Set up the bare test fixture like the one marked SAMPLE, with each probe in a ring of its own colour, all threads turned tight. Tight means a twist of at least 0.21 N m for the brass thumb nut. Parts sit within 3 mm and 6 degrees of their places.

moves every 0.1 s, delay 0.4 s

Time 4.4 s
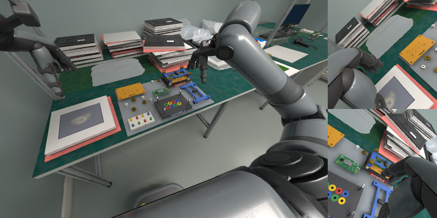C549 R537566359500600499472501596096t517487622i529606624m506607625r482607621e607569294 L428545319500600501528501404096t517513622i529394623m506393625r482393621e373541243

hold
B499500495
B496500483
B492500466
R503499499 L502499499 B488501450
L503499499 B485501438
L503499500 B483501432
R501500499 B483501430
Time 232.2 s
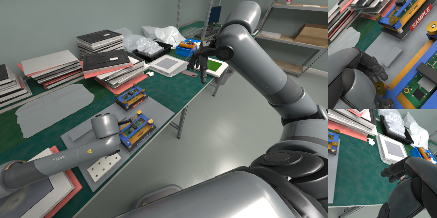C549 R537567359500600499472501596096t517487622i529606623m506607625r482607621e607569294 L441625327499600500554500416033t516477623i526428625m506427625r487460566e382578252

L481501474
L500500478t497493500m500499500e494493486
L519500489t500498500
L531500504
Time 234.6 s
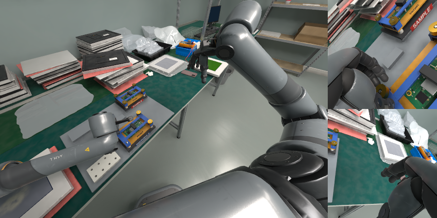C549 R537566359500600499472501596096t517487622i529606623m506607625r482607621e607569295 L436624325499600500554500416031t517477623i526430625m506429625r487460566e378575247

L499501501t500490500i499510500
L499502501500502500500t500496500i500505500m500505500
L499502500500504500500t500502500i500501500m500505500
L499501500500508500500t500499500i500502500m500501500
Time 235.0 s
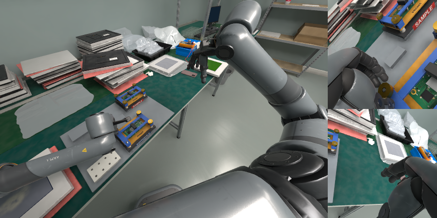C549 R537566359500600499472501596096t517487622i529606623m506607625r482607621e607569294 L435624325499600500554500416031t517477623i526429625m506429625r487460566e378575246

L499501500500513500500t501488497i499507498m500503498r500500499
L500501499500524500500t502478494i499511497m500507497r500500497
L499501499500537500500t502472490i499514495m500510495e487472476
L498500500500545499500t501474491m500509496r500500497
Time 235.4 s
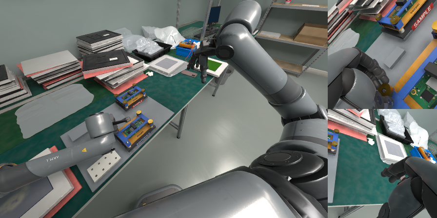C549 R537566359500600499472501596096t517487622i529606623m506607625r482607621e607569295 L435625325499600500550500413023t517475624i525434625m506436625r487460566e377574245

L499500500500548499500i499515495m500509496r500500497
L499500501501547499500t496476491r500500497
L498500501501543499500t493477492r500500497e497468500
L498499501501538499500
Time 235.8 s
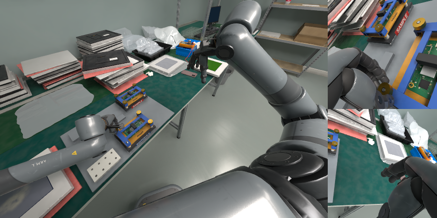C549 R537566359500600499472501596096t517487622i529606623m506607625r482607621e607569295 L435625325499600500510500401017t521471623i525435625m506438623r487460564e373565236

L498499501501523500500t492477492r500499497
L498499501501509500500
hold
Lt491476491r500499499
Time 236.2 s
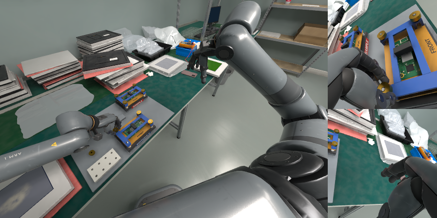C549 R537567359500600499472501596096t517487622i529606623m506607625r482607621e607569295 L435626325500600500448500414017t523470623i525435625m506438623r487460560e371552235

L499500501500504500500
L498500501499517501500t490477491r500499499
L498501502499530501500
L500500501500529500500
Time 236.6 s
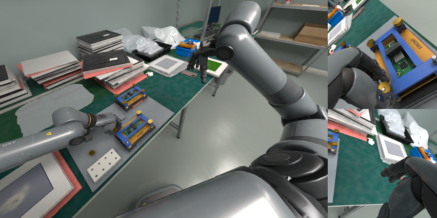C549 R537567359500600499472501596096t517487622i529606623m506607625r482607621e607569295 L435625325500600501437501422017t523470623i525435625m506438623r487459558e371551236

L501500499500516499500i499520494m500506498
Lt506482494i498522493m500504499
hold
Lt507482495m500502500
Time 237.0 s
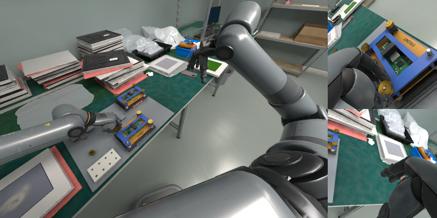C549 R537567359500600499472501596096t517487622i529606623m506607625r482607621e607569294 L435625326499600501419500442012t511466622i525433625m506442622r486457557e372549240

L502500496499501501500t503491498i499511497m500501500
Lt499499500i500499500m500499500
Lt499500499i500499500
Lt500501499i500498500m500498500
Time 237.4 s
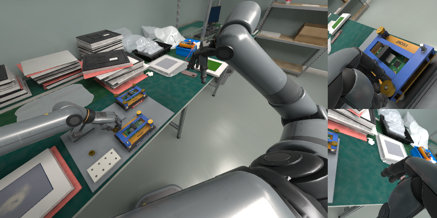C549 R537567359500600499472501596096t517487622i529606623m506607625r482607621e607569294 L435625326500600501414501448010t510465621i525434626m506444621r486457557e372550241

Lt500502499i500499499m500498499
Lt501502500i500498500m500497500
Lt503510501i501494499m500488501r500501504
Lt505512502i501493499m500482502r500502506
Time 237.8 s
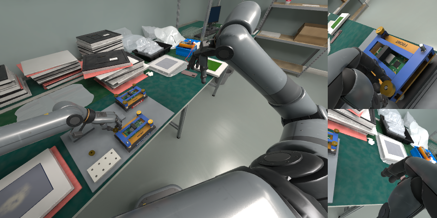C549 R537567359500600499472501596096t517487622i529606623m506607625r482607621e607569294 L435625326500600501414500449013t509467622i525431626m506443622r486457557e372550241

Lt506511502m500482502r500502507
Li500498500m500493501r500501505
Lt503503501i500501500m500500501r500500504
hold
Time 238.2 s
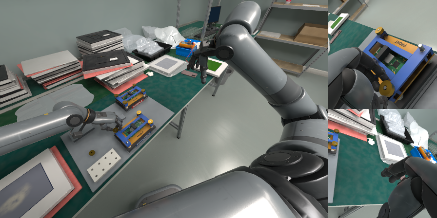C549 R537567359500600499472501596096t517487622i529606623m506607625r482607621e607569294 L435625325499600501414500449025t511473622i526428625m506434623r487458559e372550241

L499496500
L498490499i500501500m500501500r500500501
L495487496
L490489491
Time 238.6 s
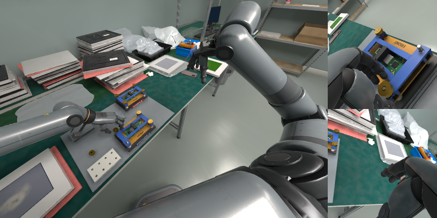C549 R537567359500600499472501596096t517487622i529606623m506607625r482607621e607569294 L435625325499600501414500449041t516481624i526424625m506424624r487460565e372550241

L487493489
L488496490
L492498493
hold
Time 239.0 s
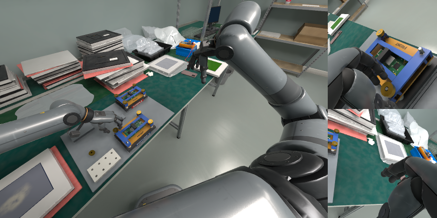C549 R537567359500600499472501596096t517487622i529606623m506607625r482607621e607569294 L434621324499600501414500449040t516482624i526425625m506425625r487460567e372547238

hold
hold
R500498500 L500498500
R500492500e500492500 L500492500e500490500
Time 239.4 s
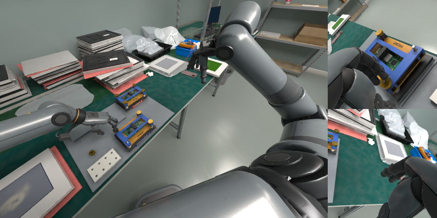C549 R537567359500600499472501596096t517487622i529606623m506607625r482607621e607569295 L429620320499600501414500449040t516482624i526425625m506425625r487460567e371545234

R500483500e500483500 L500483500e500481500
R500476500e500477500 L500476500e500476500
R500473499e500475501 L500473500e500475499
R500474499e500476501 L500474500e500476499
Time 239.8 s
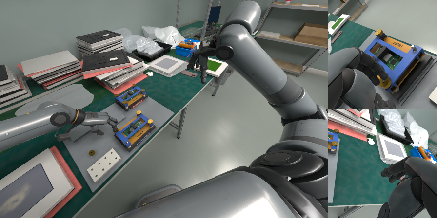C549 R537566359500600499472501596096t517487622i529606623m506607625r482607621e607568295 L430620320499600500414500449040t516482624i526425625m506425625r487460567e371543234

R500477500e500478501 L500477500e500478499
R500481501e500481500 L500480500e500481499
R500483500e500482499 L500483500e500482500
R500488500e501485497 L500489500e500484501
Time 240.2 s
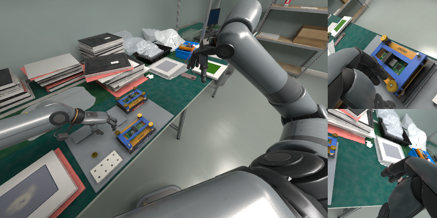C549 R537565359500600499472501596096t517487622i529606623m506607625r482607621e607567295 L429618321499600501414500449040t516482624i526425625m506425625r487460567e371542234

hold
hold
hold
R500499500
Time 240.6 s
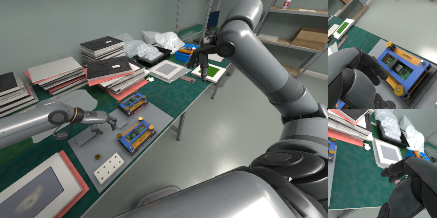C549 R537565359500600499472501596096t517487622i529606623m506607625r482607621e607567295 L429619320499600501414500449040t516482624i526425625m506425625r487460567e371543234

hold
L498502498t500499500i500501500m500501500
L493509493500499500500
L486518488500496500500
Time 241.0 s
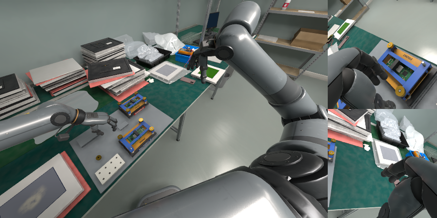C549 R537567359500600499472501596096t517487622i529606623m506607625r482607621e607569294 L429620320499600500414500449040t516482624i526425625m506425625r487460567e371544234

L480526483500492500500
L476530480500489500500
L476532478501486500500
L476534478501484500500
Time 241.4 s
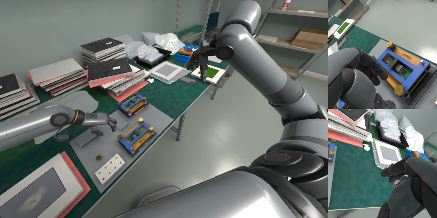C549 R537566359500600499472501596096t517487622i529606623m506607625r482607621e607569294 L427623319499600500415500448039t516481624i526426625m506426624r487460567e371544231

L476535479500482500500
L477533481500482500500
L480531482500483500500
L485527486500487500500
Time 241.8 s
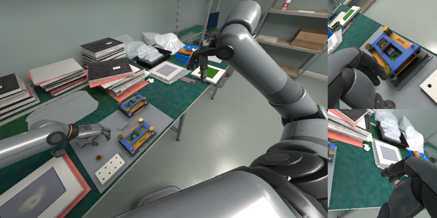C549 R537566359500600499472501596096t517487622i529606623m506607625r482607621e607569295 L417636311500600501426500433038t516481624i526426625m506426624r487460567e371544223

L492521491500492500500
L497515496500496501500
L499507499
hold
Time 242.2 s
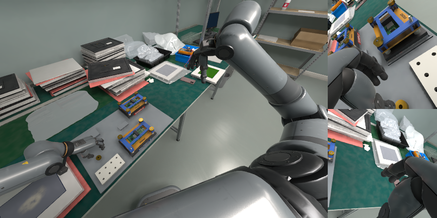C549 R537566359500600499472501596096t517487622i529606623m506607625r482607621e607569294 L408650303500600500445500417038t516481624i526426625m506426624r487460567e371548217

hold
hold
hold
L499506502500499499500
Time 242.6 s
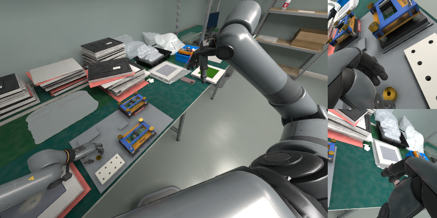C549 R537566359500600499472501596096t517487622i529606623m506607625r482607621e607569294 L406655301499600500450500414038t516481624i526426625m506426624r487460567e371552215

L499512503
L500514502500500499500
L500512501
hold
L500502500
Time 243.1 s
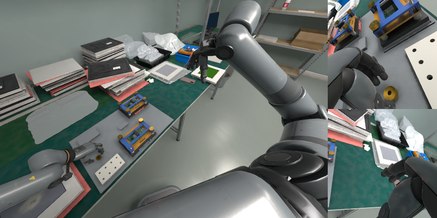C549 R537566359500600499472501596096t517487622i529606623m506607625r482607621e607569295 L406657302500600500450500413038t516481624i526426625m506426624r487460567e371554216

hold
hold
Lt500497500i500502500m500503500
Lt500494500i500505500m500505500
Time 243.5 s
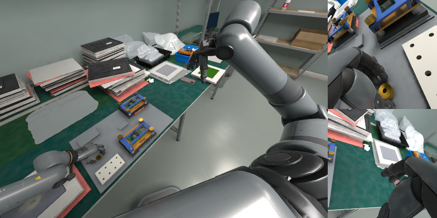C549 R537566359500600499472501596096t517487622i529606623m506607625r482607621e607569295 L406661302500600500450500413038t516481624i526426625m506426624r487460567e371556217

Lm500505500
Lt500495500i500505500m500505500
Lt500495500i500505500m500505500
Lt500495500i500505500m500505500
Lt500498500i500505500m500505500
Lt500501500i500499500m500505500
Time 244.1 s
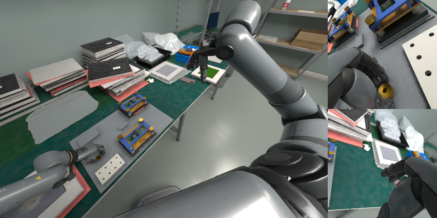C549 R537566359500600499472501596096t517487622i529606623m506607625r482607621e607569295 L406661302500600500450500413030t517476624i526430625m506430625r487460567e371557217

Lt501497499i500501500m500501500
Lt501491498i500503499m500501499r500500499
Lt501488498i500505499m500501499r500500497
Lt501491498m500502499
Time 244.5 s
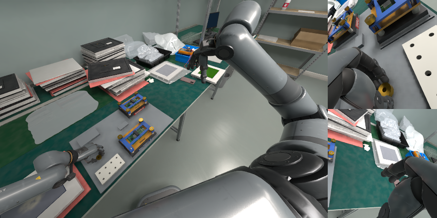C549 R537566359500600499472501596096t517487622i529606623m506607625r482607621e607569295 L406661302500600500450500413022t516474624i525434625m506436625r487460567e371556217

L501498500500499500500m500503499r500500497
L505488501500497500500t501492498r500500497
L512478501500494500500r500500497
L527472503500486500500r500500497
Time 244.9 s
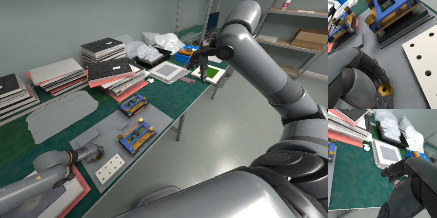C549 R537566359500600499472501596096t517487622i529606623m506607625r482607621e607569295 L406661302500600500450500413020t516472624i525434625m506436625r487459565e371557217

L540471505500479500500i500506498m500504498r500500497e503517486
L546471507500475500500t501490498
L548473508500473500500t501489497i499507498m500505498r500499498
L550475508500472500500r500499498
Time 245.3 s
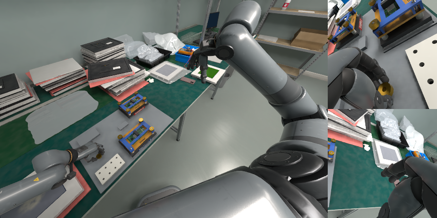C549 R537566359500600499472501596096t517487622i529606623m506607625r482607621e607569294 L410655303500600500456500410020t516471624i525434625m506436625r487459561e371557212

L550477507501472500500
L548480506500474501500r500499499
L545485505499476501500e532558542
L535494504499482500500
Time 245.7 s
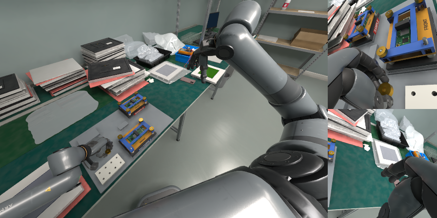C549 R537566359500600499472501596096t517487622i529606623m506607625r482607621e607569295 L429643305500600500492500400019t516471624i525434625m506437624r487459558e374574213

L523502503500489500500
L511504501500495501500
Lt502491498i500506499m500504499
Lt502492498i500505499m500503499
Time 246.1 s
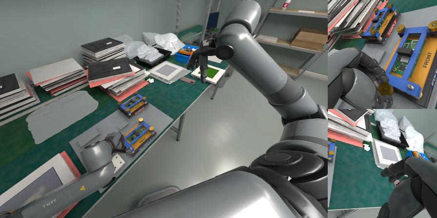C549 R537566359500600499472501596096t517487622i529606623m506607625r482607621e607569295 L449635307500600501530501405019t516471624i525434625m506437624r487458557e387597228

hold
L500501500
L502505501
L503509501
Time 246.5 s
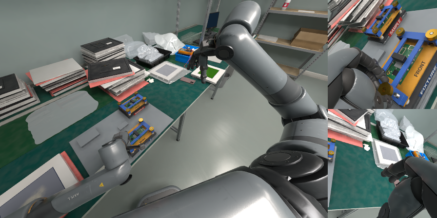C549 R537566359500600499472501596096t517487622i529606623m506607625r482607621e607569295 L453636308500600501537501407019t516471624i525434625m506437624r486458557e390601230

L502510501
L501508500
L500506500
L500504500
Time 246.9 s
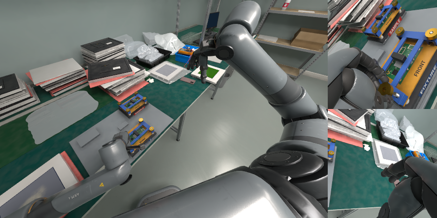C549 R537567359500600499472501596096t517487622i529606623m506607625r482607621e607569294 L453638308500600501536501407020t517472624i525434625m506437624r486458557e390602230

L500504500
L500505500t500492499
L500506500
L500505500
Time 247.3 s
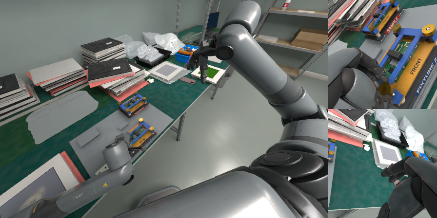C549 R537567359500600499472501596096t517487622i529606623m506607625r482607621e607569294 L454641308500600501536501407020t517472624i525434625m506437624r486458557e391602230

L500504500
hold
L500501500
Lt502490497i500505499
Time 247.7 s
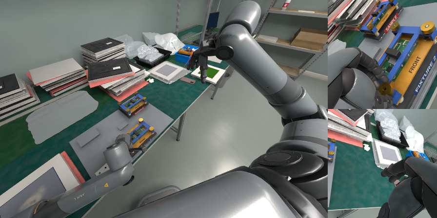C549 R537567359500600499472501596096t517487622i529606623m506607625r482607621e607569294 L454643308500600501536501407020t516472624i525434625m506437624r486458557e391603229

Lt502491498
Lt502490498
L500501500t501492498i500504499
Lt500497500i500502500m500501500
Lt500501500i500499500m500499500
Lt500501500i500499500m500498500
Lt500502500i500498500m500498500
L500501500t500502500i500497500m500497500
Lt500506500i501495500m500494500r500501501
Lt501504500i500497500r500501505
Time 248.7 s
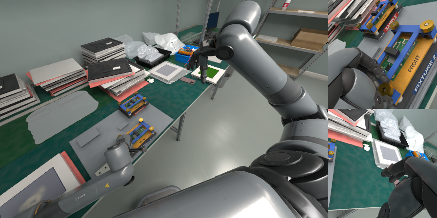C549 R537567359500600499472501596096t517487622i529606623m506607625r482607621e607569295 L454644308500600501536501407022t516473624i525433625m506436624r486458557e391603229

Lr500502506
Lt501500499r500502506
L501500502r500501505
L509499510
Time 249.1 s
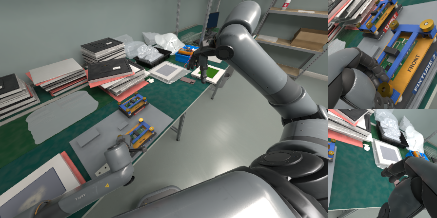C549 R537567359500600499472501596096t517487622i529606623m506607625r482607621e607569294 L454644308500600501536501407032t516478624i526429625m506430624r487459558e391603229

L514499517r500499502e510506521
L498499512
L476500501r500500501
L469501486
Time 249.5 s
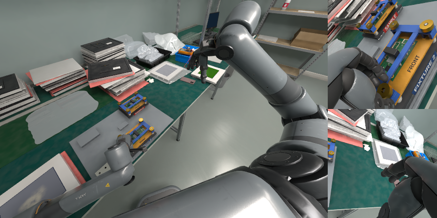C549 R537566359500600499472501596096t517487622i529606623m506607625r482607621e607569295 L455644310500600501536501407032t517478623i526429625m506429624r487460565e393604231

L471501477t495495500
L489500478t494490499
R498500501 L512500483t498496500
R502501501 L529500495t500499500e514516512
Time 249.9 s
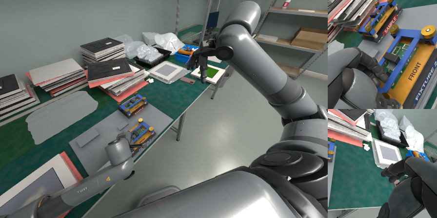C549 R536567359499600499472501596096t517487622i529606623m506607625r482607621e606569294 L450644311500600500536500407040t521485624i526429625m506429624r487460567e388601229

L535500507t501501500e520520525
L530500517
R502500500 L518500522i499507499
L497500520i500502499m500505499
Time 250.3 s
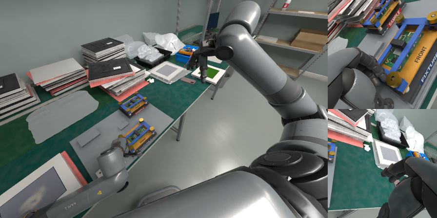C549 R537566359500600499472501596096t517487622i529606623m506607625r482607621e607569295 L452644305499600501537502407034t516476624i526423626m506429624r487460567e390601225

R500499500 L478500512m500501500
L468500497i500499500
L466500485
R498500499 L475501478t494495499e481482473
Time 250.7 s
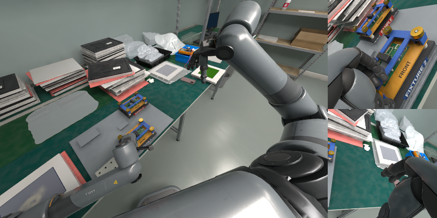C549 R537567359500600499472501596096t517487622i529606623m506607625r482607621e607569294 L458644312499600501536501407031t517477623i526430625m506429624r487460567e395606234

R496500499 L492501477t494491499
L515501485t498497500
R502500501 L530500496t500499500
L534499510t501501500
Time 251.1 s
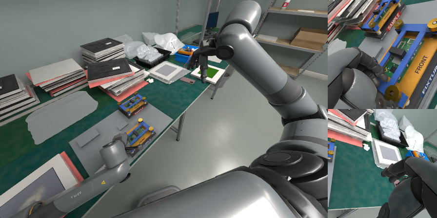C549 R537566359500600499472501596096t517487622i529606623m506607625r482607621e607569295 L447644308500600501536501407034t518480624i526429625m506429625r487460567e388599225

R502500500 L530500519
L514500521i499506499e510506523
R502500499 L494500519i500501500m500504499
L475500509m500501500
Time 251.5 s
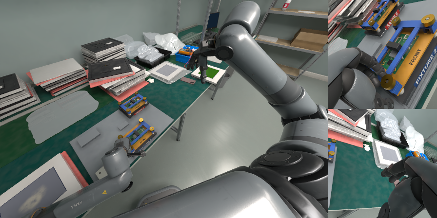C549 R537567359500600499472501596096t517487622i529606623m506607625r482607621e607569294 L456644306499600501537501407035t516477623i526425625m506425625r487460567e393605228

R498500500 L467500497
L469500484500500500500
R497499499 L475501477t494493500
L497501479t496491499
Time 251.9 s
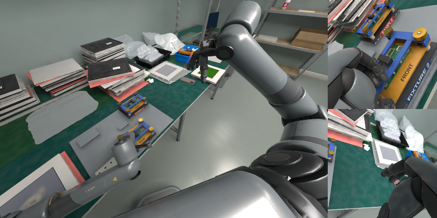C549 R537567359500600499472501596096t517487622i529606623m506607625r482607621e607569294 L455644313500600501536501407033t519479624i526429625m506429625r487460567e393604232

L517500485t499497500e506507500
R503501501 L532499499t499500500e516517517
L535499512t501501500e522520527
L527500519i499507499e520516528
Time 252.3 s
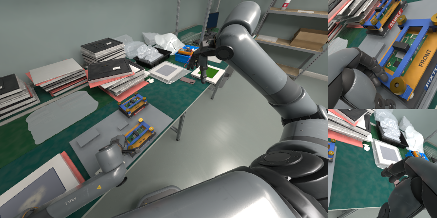C549 R537566359500600499472501596096t517487622i529606623m506607625r482607621e608569295 L448645306500600501536501407032t517477624i526429625m506429625r487460567e389600223

R502499499 L512500522e511507522
L490500517i500501500m500503499
R499499499 L473500508
L467501494
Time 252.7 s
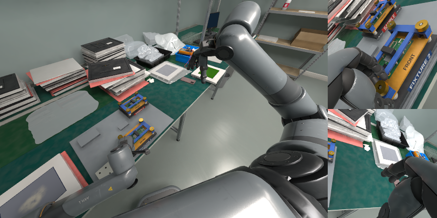C549 R537567359500600499472501596096t517487622i529606623m506607625r482607621e607569294 L459644308500600501536501407033t517477624i526428625m506426625r487460567e396606231

R498500500 L468501483t496498500
R497500500 L479500478t491492499
L499500478t496493499
L520501487t500498500e508508502
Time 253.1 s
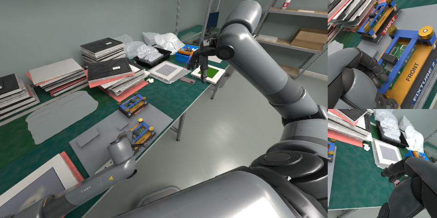C549 R537566359500600499472501596096t517487622i529606623m506607625r482607621e607569294 L452644312501600500536500407039t524484624i526429625m506429624r487460567e391603229

R503500500 L534500500t501500500e518518519
L533500514e522519528
L526500521e520515528
R502500500 L509500521e509505519
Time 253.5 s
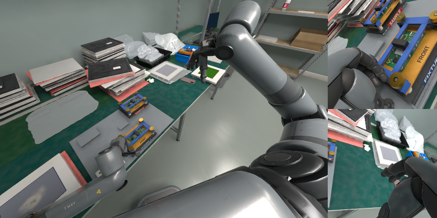C549 R537566359500600499472501596096t517487622i529606623m506607625r482607621e608569295 L451645304500600501536501407032t516477623i526428625m506429624r487460567e390601223

L488500517
R499499499 L472500505
L466500492
L470501481
